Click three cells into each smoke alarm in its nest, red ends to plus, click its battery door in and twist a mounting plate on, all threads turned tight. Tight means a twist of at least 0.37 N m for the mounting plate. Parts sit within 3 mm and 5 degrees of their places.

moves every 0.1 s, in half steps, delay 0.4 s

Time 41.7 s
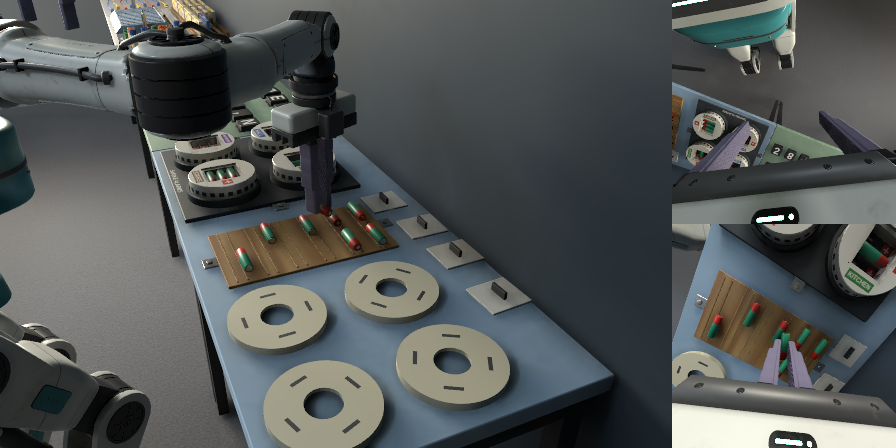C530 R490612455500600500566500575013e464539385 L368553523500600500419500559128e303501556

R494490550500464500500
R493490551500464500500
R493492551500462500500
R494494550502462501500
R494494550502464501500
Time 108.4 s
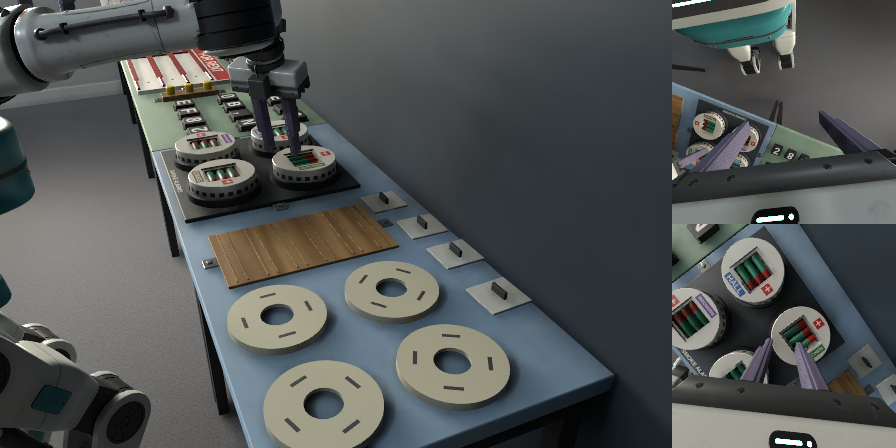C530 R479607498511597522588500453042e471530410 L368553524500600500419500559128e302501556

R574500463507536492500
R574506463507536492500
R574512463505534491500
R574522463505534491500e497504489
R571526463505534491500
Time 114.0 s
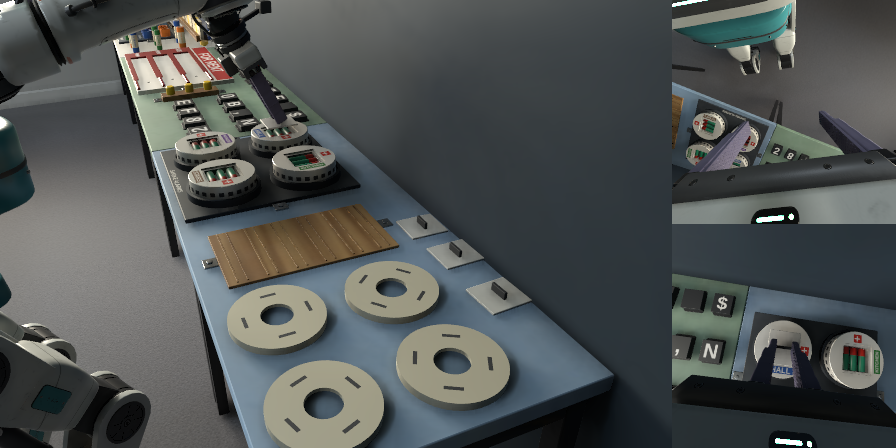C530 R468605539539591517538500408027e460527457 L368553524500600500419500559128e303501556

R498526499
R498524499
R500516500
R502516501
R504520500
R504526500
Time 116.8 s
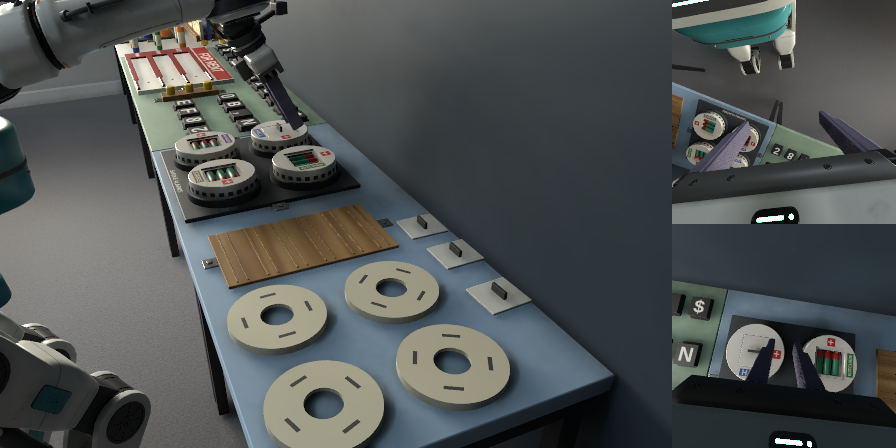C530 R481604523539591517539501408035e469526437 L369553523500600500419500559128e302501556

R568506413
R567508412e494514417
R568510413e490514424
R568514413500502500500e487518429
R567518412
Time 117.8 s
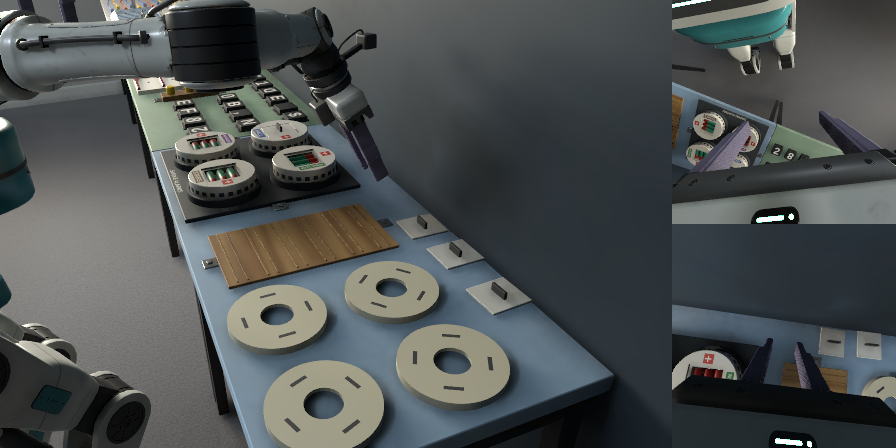C530 R518610474539591516537500407042e467536392 L368553524500600500419500559128e302501556

R521506473
hold
hold
R500500500
R500504500
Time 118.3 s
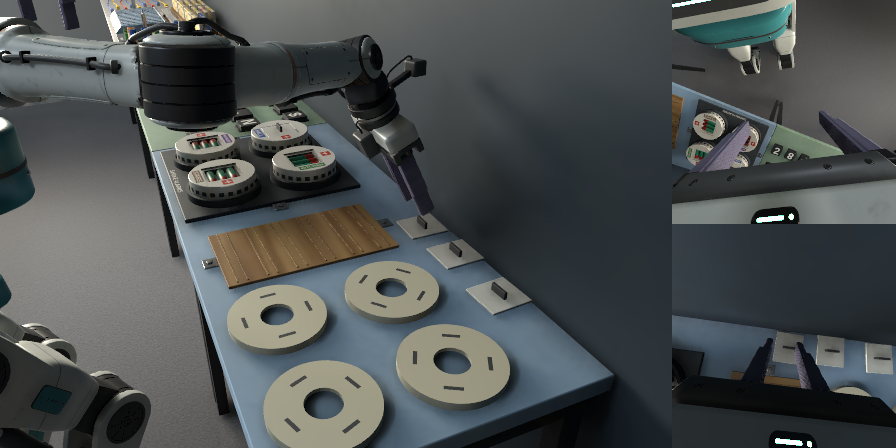C530 R533614456539591516537500407042e464540384 L368553523500600500419500559128e302501556

R501522498500502500500
R502538497
R502532497
R500516500
hold
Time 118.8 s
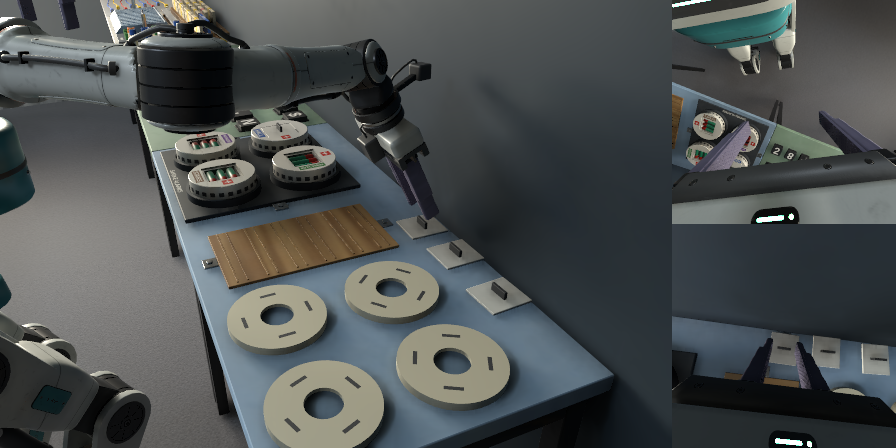C530 R533616456539591516537500407042e464540384 L368553524500600500419500559128e303501556

hold
R500500500500500500460
R500500500500500500460
R500500500500500500460
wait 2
R500500500500500500490
R498496499500500500490
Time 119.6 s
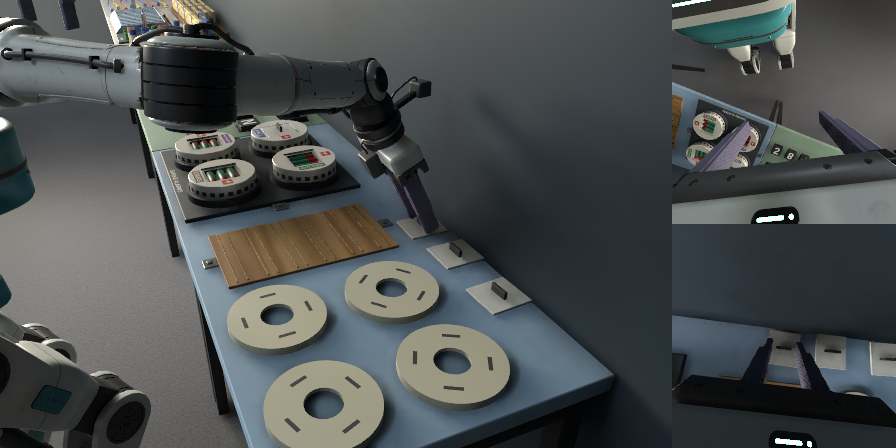C530 R533620455540590516536500407042e465540385 L368553524500600500419500559128e303501556

R495476501500500500490
R486456508
R453458521
R418472532499500502500
R402478539
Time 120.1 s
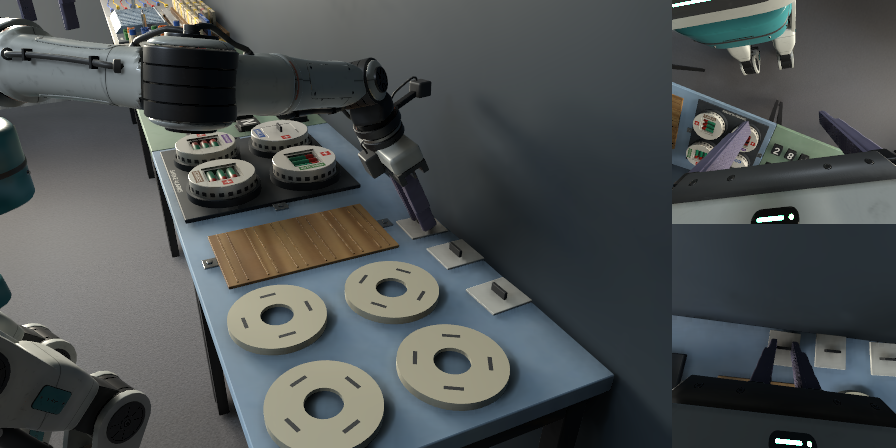C530 R533620455540591516536500407027e464540384 L368553524500600500419500559128e303501556

R399480540
R400482543
R400484543e508486521
R398484542499498502500e511480528
R398486542e516480535
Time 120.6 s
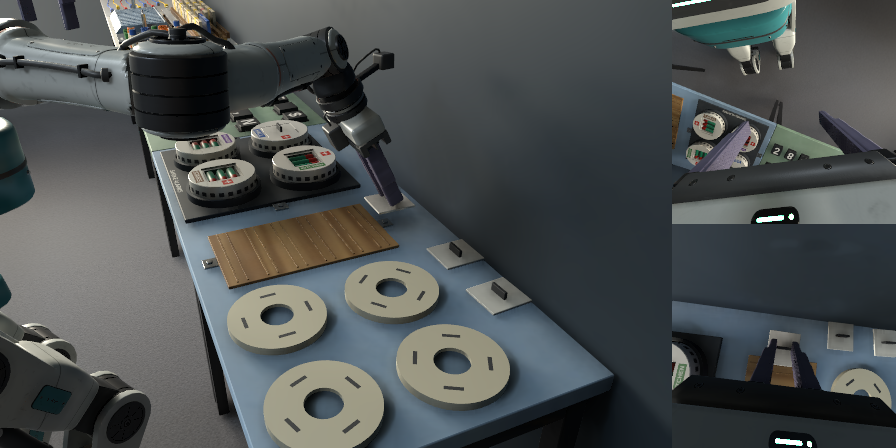C530 R514610463540590516536500407027e463540382 L368553524500600500419500559128e303501556

R398492542e520480549
R398496542e521476562
R396498541e521470571
R396500541
R398500539
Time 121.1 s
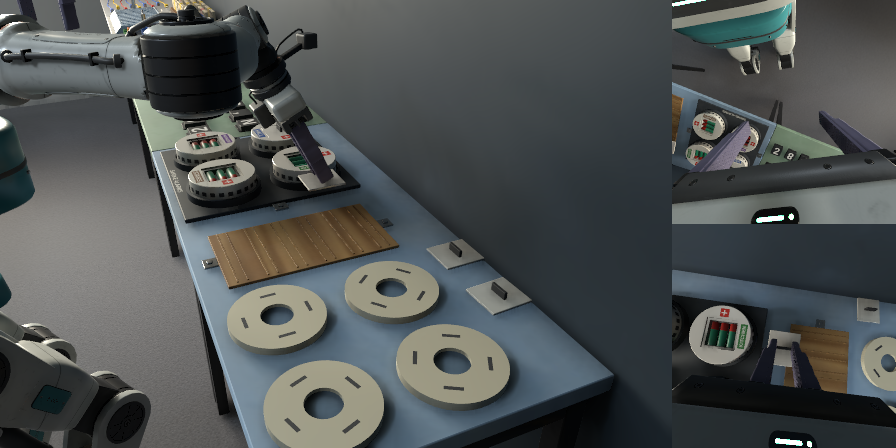C530 R486606474540590516537500407027e467535391 L368553524500600500419500559128e303501556

R398500534
R415502526502498501500
R439502517
R467502508e496486535
Re498492511
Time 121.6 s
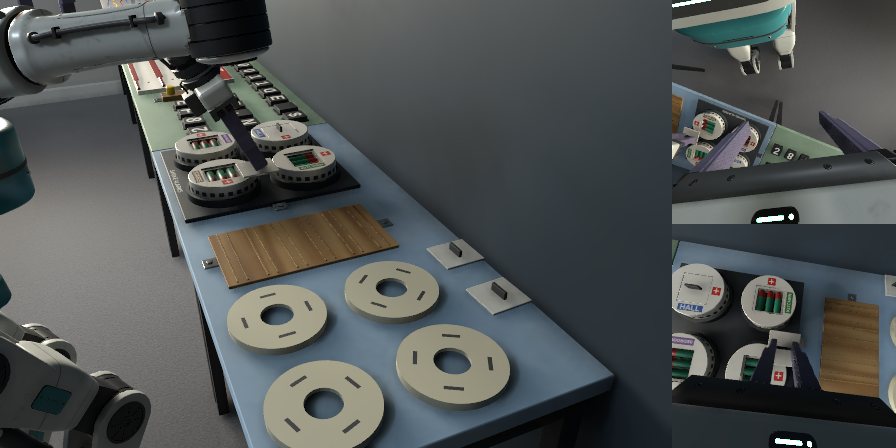C530 R458605485540591515537500407027e471528416 L368553524500600500419500559128e303501556

hold
hold
hold
hold
R499512502
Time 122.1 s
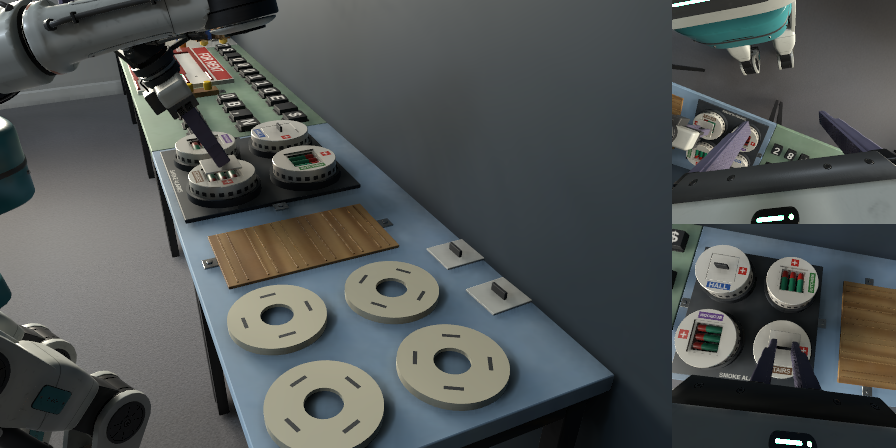C530 R446606488539591516538500408027e471526424 L368553524500600500419500559128e303500556

R499524502
R499524502
R502518501
R502516501
R503520499
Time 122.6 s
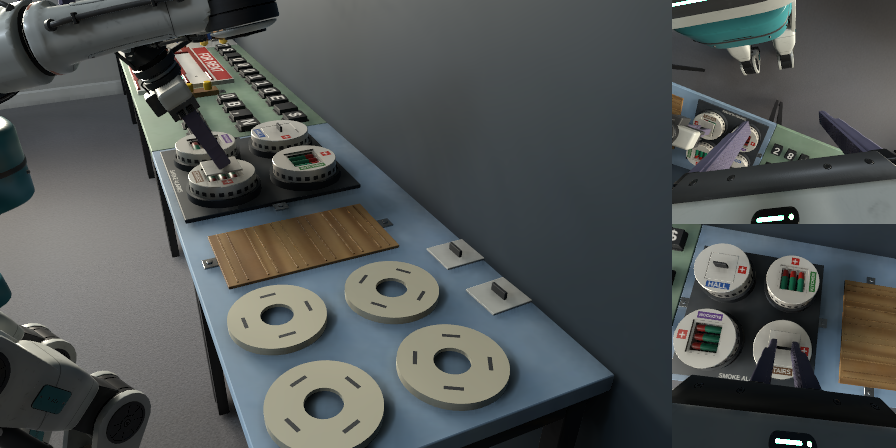C530 R446609488539591516538500408027e471528425 L368553524500600500419500559128e303500556

R504526500
R503530502
hold
hold
hold
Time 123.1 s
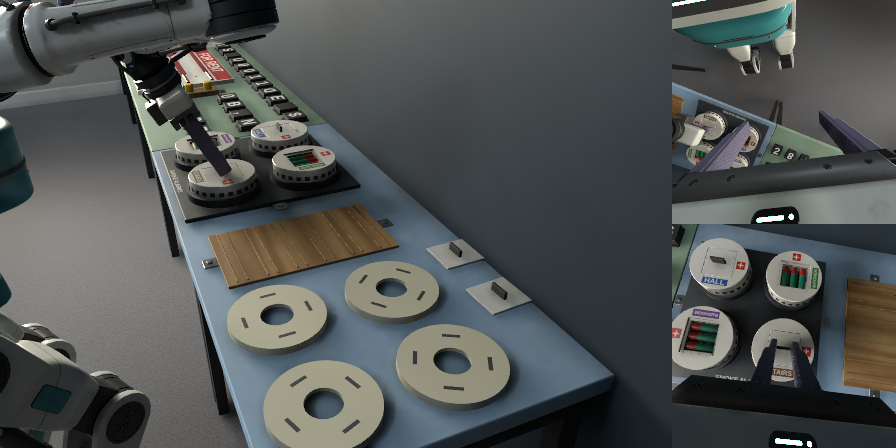C530 R447610489540590517538500408027e471529426 L368552523500600500419500559128e303500556

R503528502
R503526502
R502514501
R498504499498498503510
R497502501498498503507
R497500501
hold
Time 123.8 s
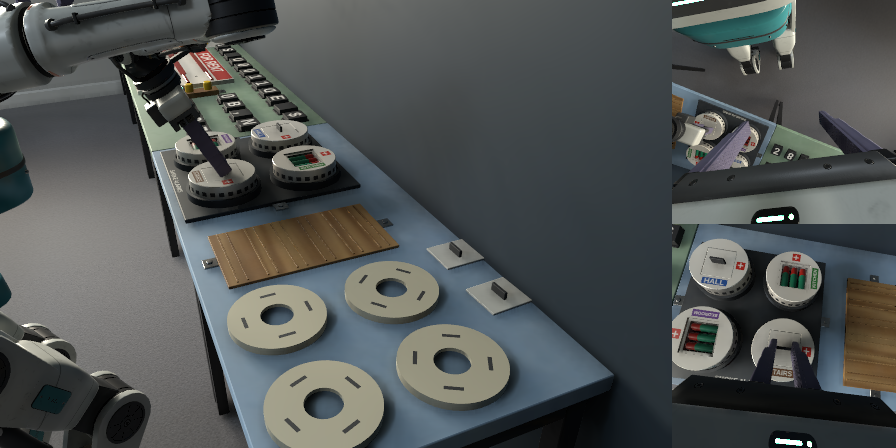C530 R447610489540590517538500407027e471529426 L368553523500600500419500559128e302501556

hold
hold
R501496498
R503478499
R509462496e498480480
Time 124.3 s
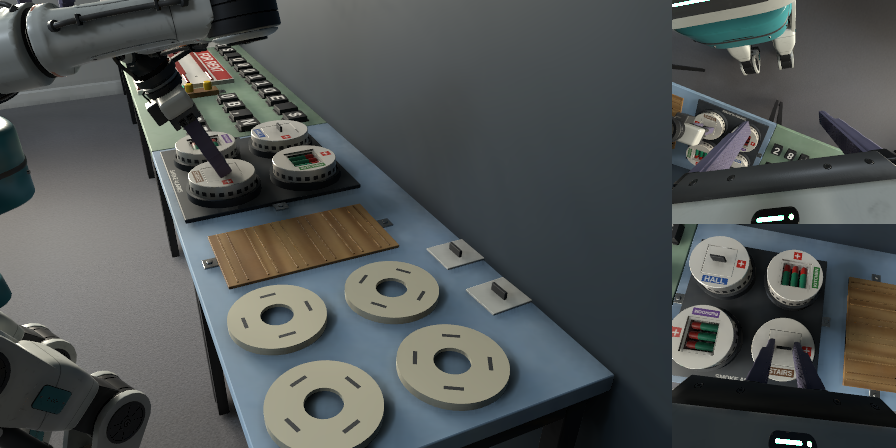C530 R446610489539591516539500408034e471529426 L368552524500600500419500559128e302500556

R541470482e501490440
R574486465500500500508e500510400
R588500450e493526384
R587504445
R584508441
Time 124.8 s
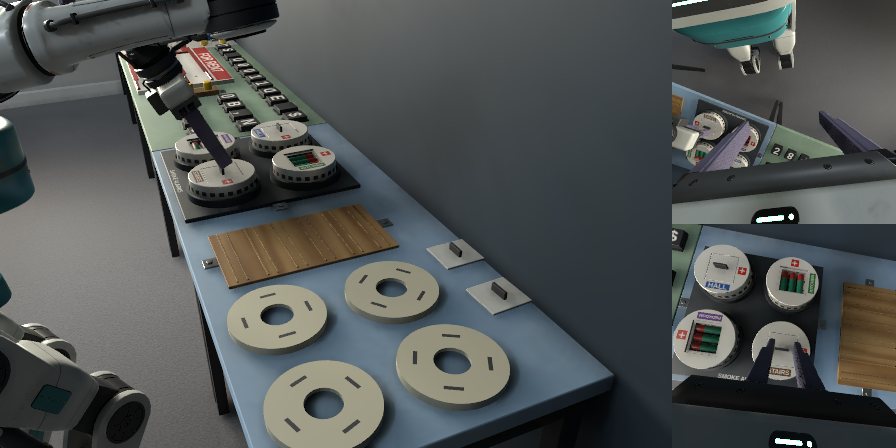C530 R450604487539591516539500408034e471527419 L368553524500600500419500559128e302500556

R584508438
R585508436501498498500
R583508435
R581510434498498499500
R581510434
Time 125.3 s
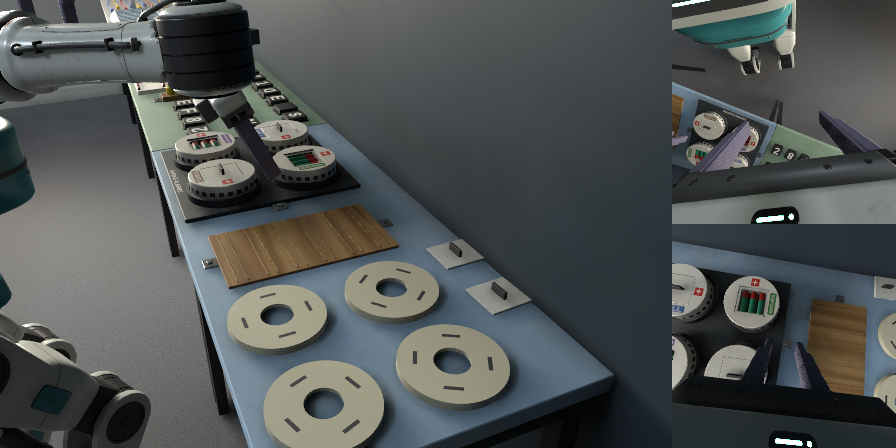C530 R474606472538591517539500408042e466537388 L368552524500600500419500559128e302501556

R581510434
R581508434e466528463
R581508434
R580508436501498498500
R581508434
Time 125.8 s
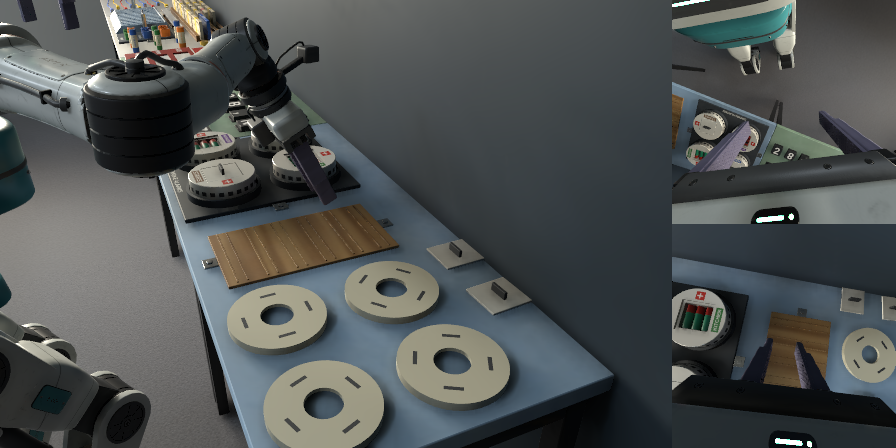C530 R497608454538591517540500408042e454545369 L368553524500600500419500559128e302501556

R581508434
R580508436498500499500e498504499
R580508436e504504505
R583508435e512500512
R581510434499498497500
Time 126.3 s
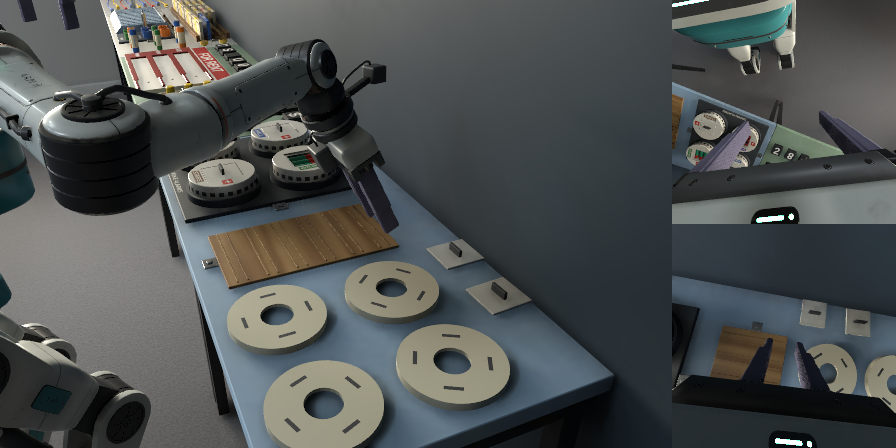C530 R520610435538591518541501409042e448549363 L368553524500600500419500559128e302501556

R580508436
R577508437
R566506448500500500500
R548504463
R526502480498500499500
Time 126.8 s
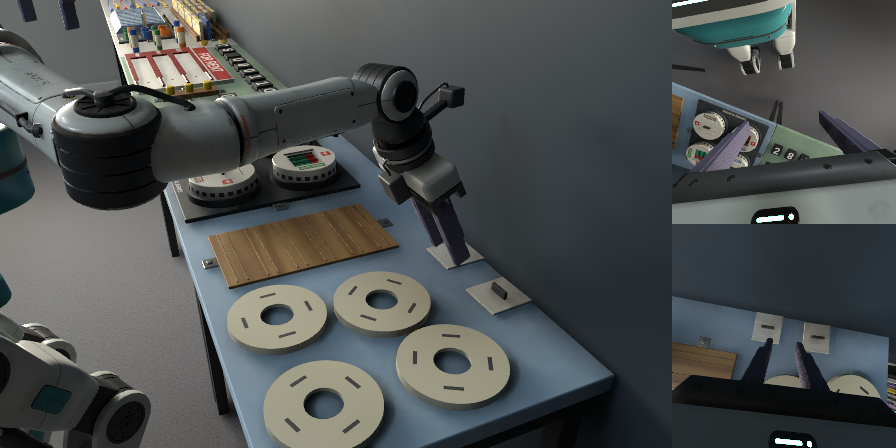C530 R542613418538591518542500409042e452548367 L368553523500600500419500559128e302501556

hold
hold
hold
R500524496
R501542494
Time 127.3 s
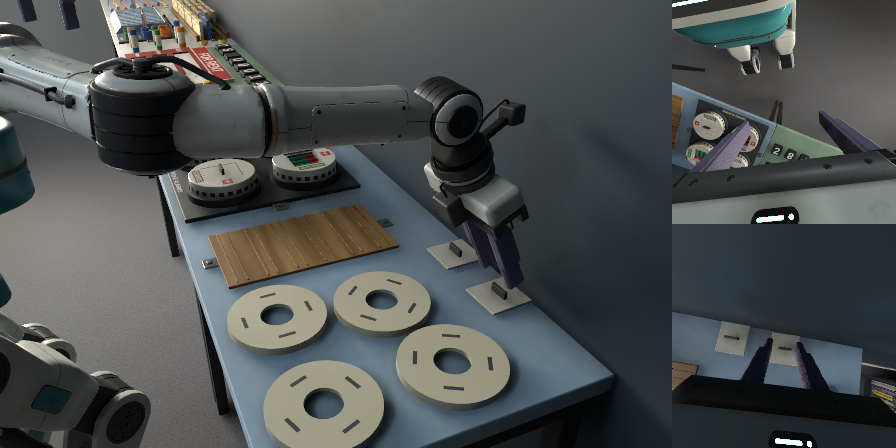C530 R553614409538591518542500409042e457544372 L368553524500600500419500559128e302501556

R501534494500498500500
R501514498
R500504500
hold
hold
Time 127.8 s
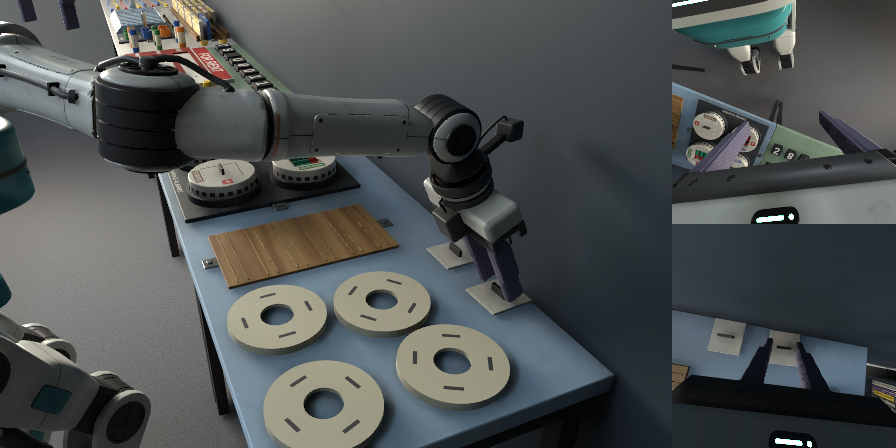C530 R553620408538591518543500410042e457544373 L369553524500600500419500559128e303501556

R499500502500500500460
R499500502500500500460
R500500500500500500460
hold
R500500500500500500465
hold
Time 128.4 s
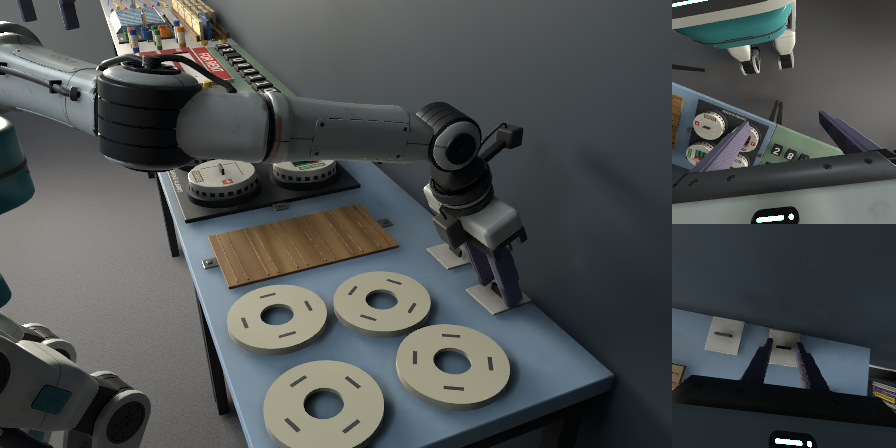C530 R553620408538591518543500410042e457544373 L368553524500600500419500559128e303501556

R499496502
R496476507500498500500
R487458518500492500500
R470464543500480500500
R452478569500470500500
R442488582500464500500
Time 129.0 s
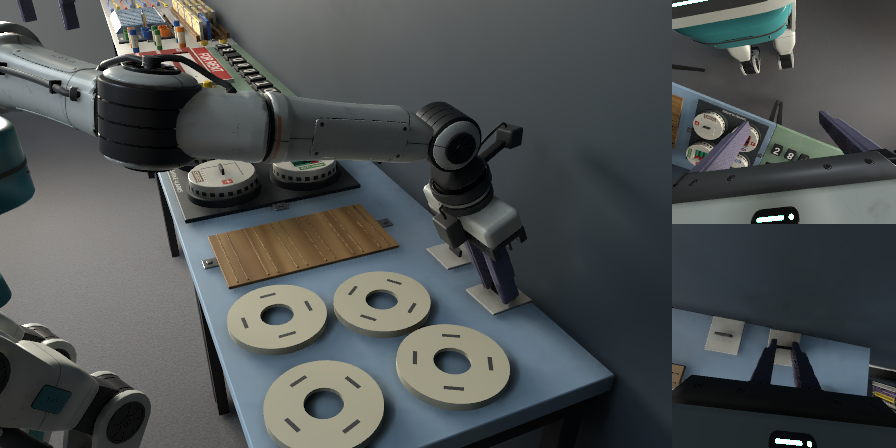C530 R553620408538591518543500410027e457544373 L368553524500600500419500559128e303501556

R439490582500462500500
R439490582502462501500
R440492581501464503500
R442492582501464503500
R441492583500462500500
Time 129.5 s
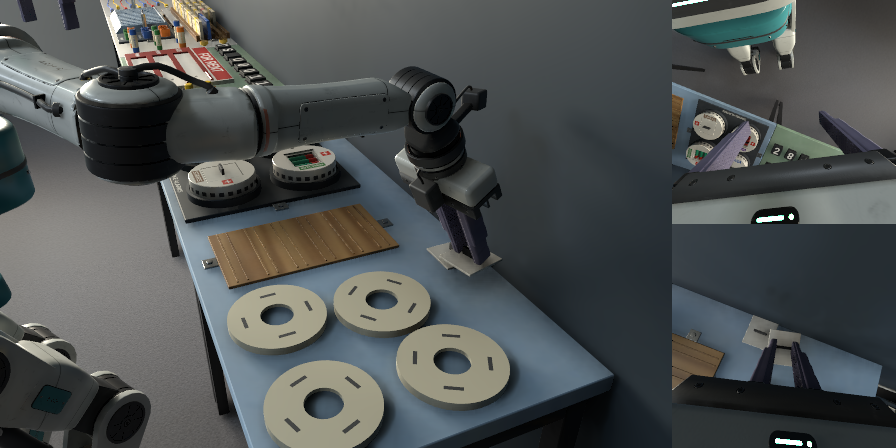C530 R542612424533590527564499423027e454545369 L368553524500600500419500559128e303501556

R439490582500462500500
R440490581502464501500
R440492581502464501500
R438492580502462501500
R438490580500462500500
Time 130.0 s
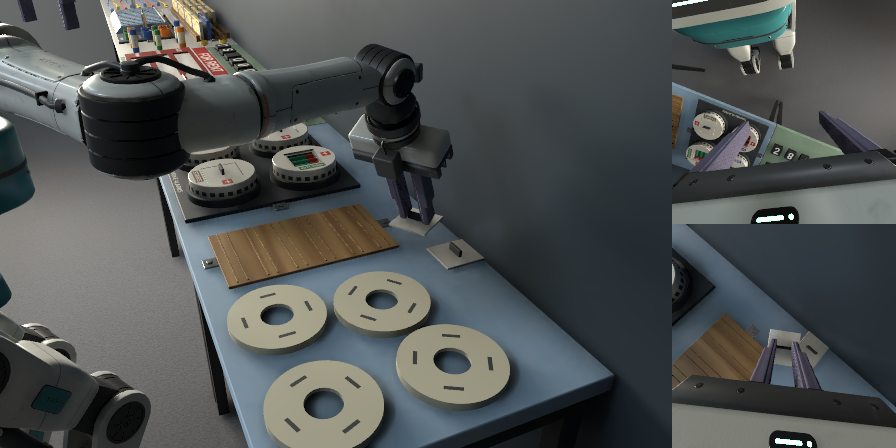C530 R525610447522591536587499450027e456544372 L368553524500600500419500559128e303501556

R439490578500464500500
R439492578499464502500e524478545 Le500500500
R441492579500464500500
R443490580502464501500
R439498578502462501500
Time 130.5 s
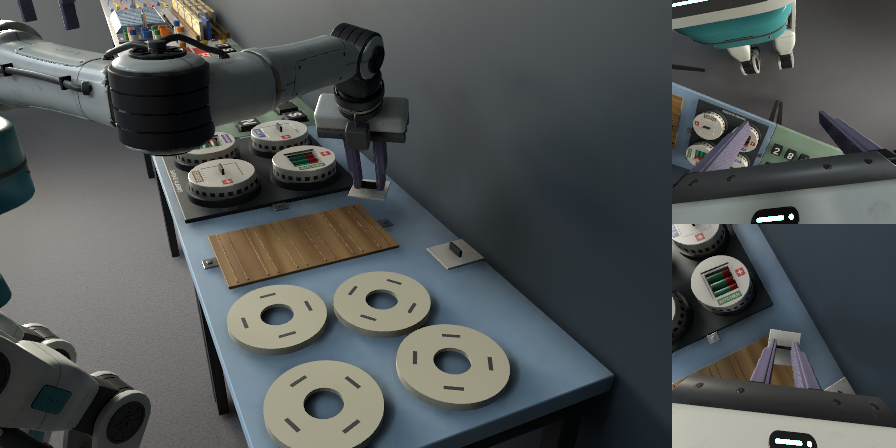C530 R508607469507591542599499484027e462540380 L368553524500600500419500559128e303501556

R439498578500462500500
R441500575500466500500
R451500562502472501500e513484557
R466498545502478501500
R482498522
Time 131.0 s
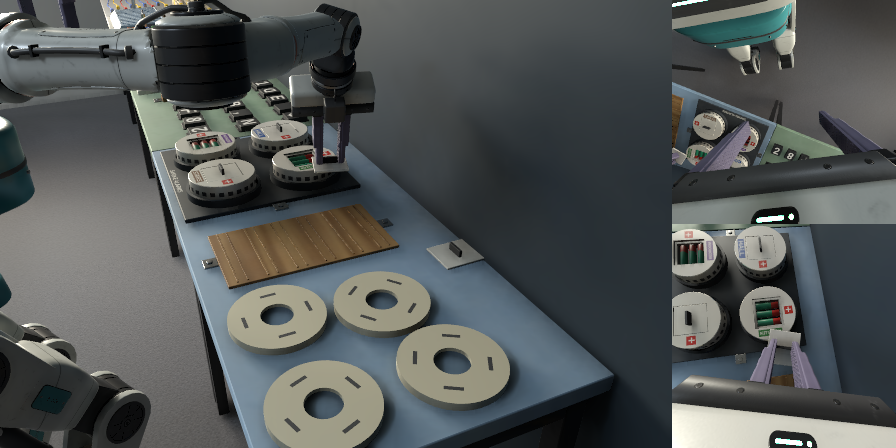C530 R491606491492591541598500519027e469535396 L368553524500600500419500559128e303500556

hold
R500500500
hold
hold
hold
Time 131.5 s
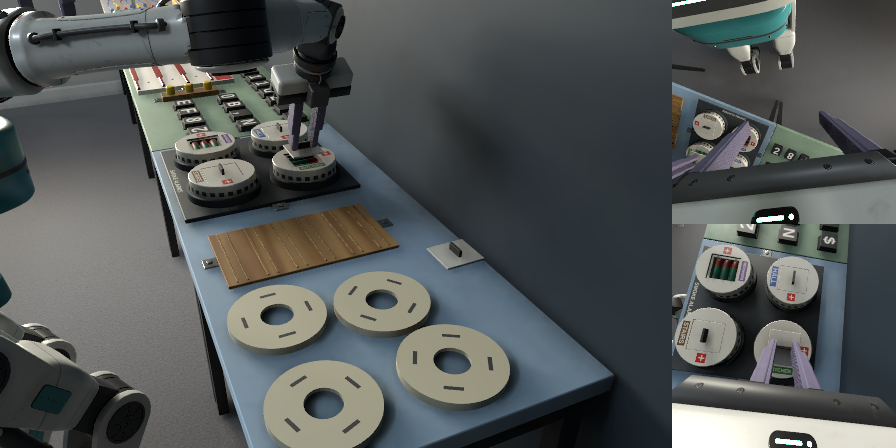C530 R481606503484591539592500538027e471532406 L368553524500600500419500559128e303500556

R501500498
hold
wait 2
R503512499500498500500
R503524499
R500524500
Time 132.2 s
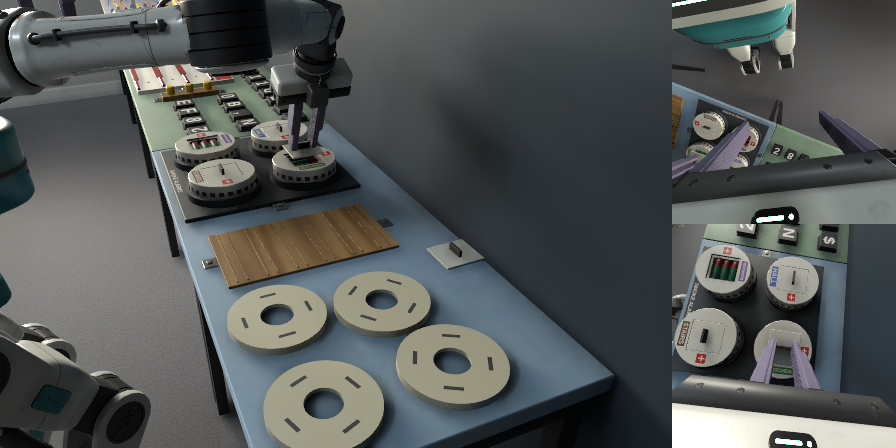C530 R482606503484591539592500538027e471532406 L368553524500600500419500559128e303500556

R500518500
R499516502
R499520502
R499526502
R499528502
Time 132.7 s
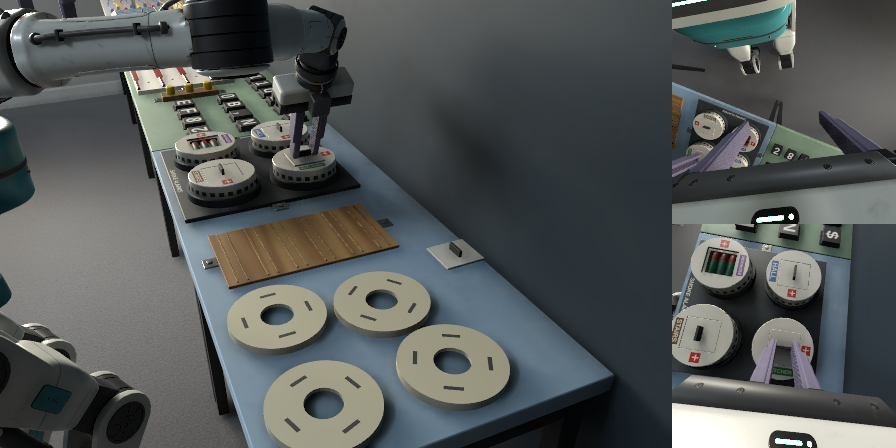C530 R482610503483591539592500539027e471534407 L368553524500600500419500559128e303500556

R499530502
hold
hold
R500516500
R501504498496500500510
R501502498498500499507
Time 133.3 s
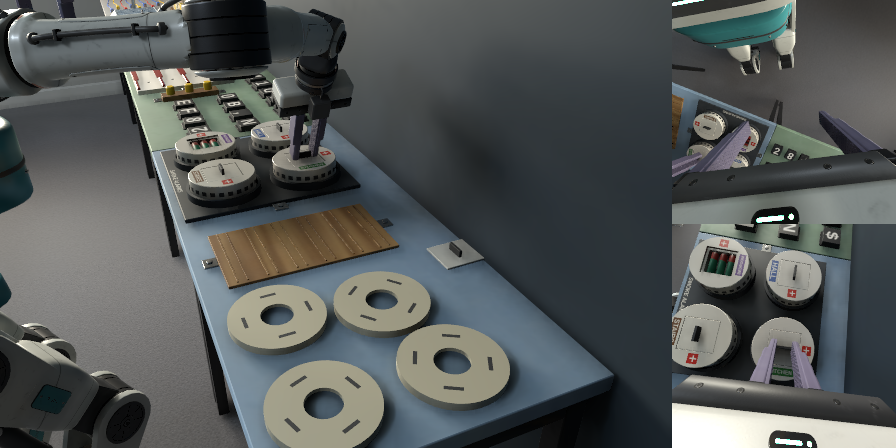C530 R482610504483590540592500539027e471534407 L368552523500600500419500559128e303500556

hold
hold
R500496500
R502476497498502499500
R508458491500506500500
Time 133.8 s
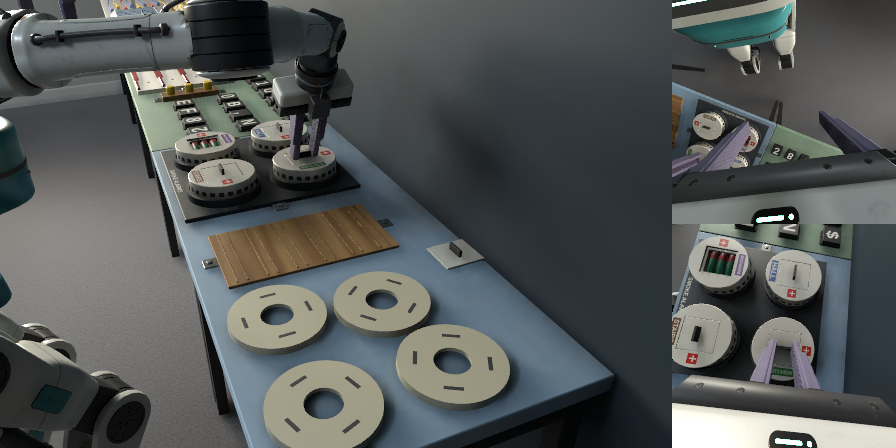C530 R482610504484590540592500539036e471534407 L368553524500600500419500559128e302501556

R525466473500518500500
R544488454500532500508
R552502445499538502500
R552506445499538502500
R552508445500538500500
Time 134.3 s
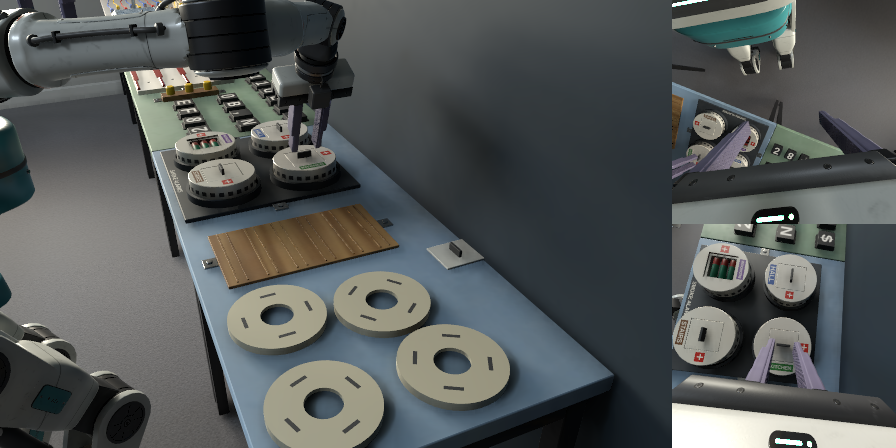C530 R485604501487591540595499533034e470533403 L368553524500600500419500559128e303500556

R552510445500538500500
R553510443500538500500
R553510443500538500500
R553510443500538500500
R553510443498538499500
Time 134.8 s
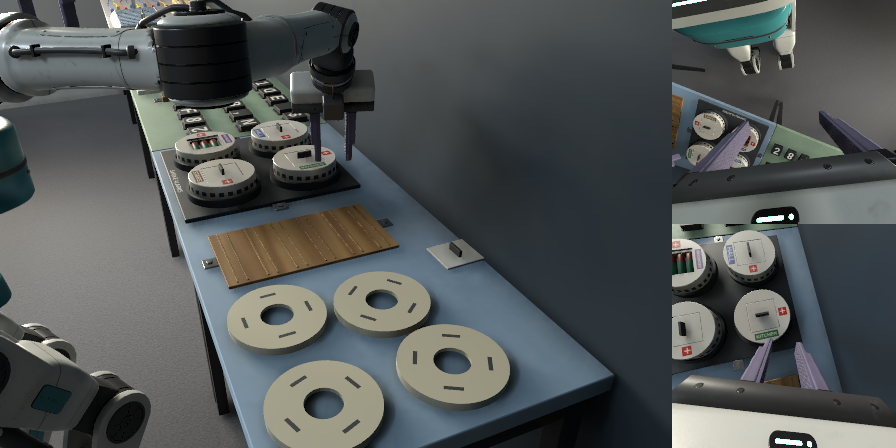C530 R499606485501591542600500496042e466537389 L368553524500600500419500559128e303500556

R551510442498538499500
R551510442500538500500
R552510440500538500500
R552510440498538499500
R552510440498538499500
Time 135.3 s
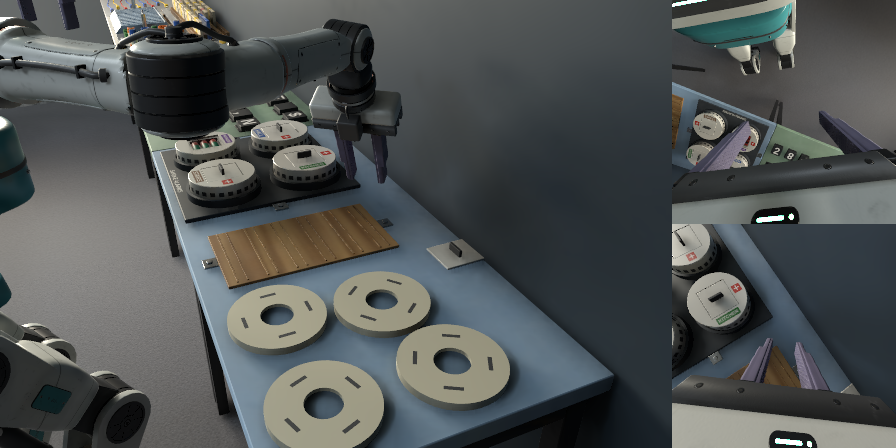C530 R514608469516591539592500461042e462540380 L368553524500600500419500559128e302500556

R551510442500538500500
R551510442500538500500
R550510439498538499500
R550510439498538499500
R548510443501536498500
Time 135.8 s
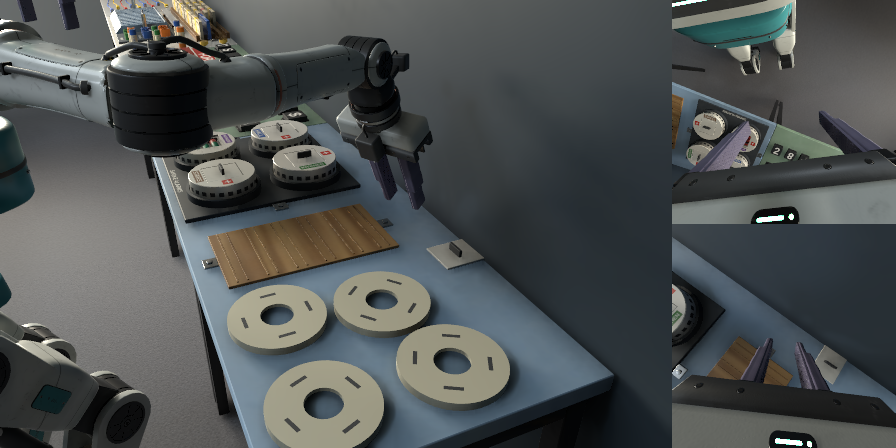C530 R529611451530591529569501428042e459542376 L368553524500600500419500559128e302500556

R540508452501530498500
R529506464498522499500
R516502481498512499500
hold
hold
